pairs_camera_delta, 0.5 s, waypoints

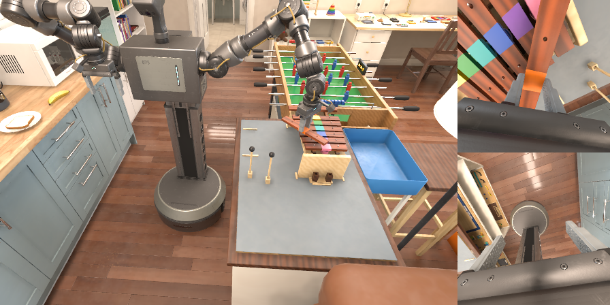R -486 -244 994, 0 74 67, -99 -8 9, 110. L 336 -112 1103, 0 74 67, -78 42 -47, 33. Base. Camera 866, 0 -74 -67

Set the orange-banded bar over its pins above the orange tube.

R: position x=+0 y=+0 z=+0 rotation rx=-0.1 ry=+0.0 rz=+0.0 | L: position x=+72 y=-102 z=+86 rotation rx=+0.0 ry=-25.0 rz=-22.7 grip=-8 | base forward=+0 left=+0 turn_left=+0.0
